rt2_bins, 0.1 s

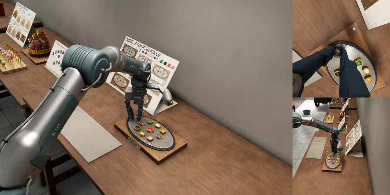R 723 108 52, 2 -1 -100, 47 -88 2, 21. Base. Camera -77 -452 785, 71 46 -54, 58 -81 7

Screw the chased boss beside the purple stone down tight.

0 128 128 128 128 126 126 210 128 128 128
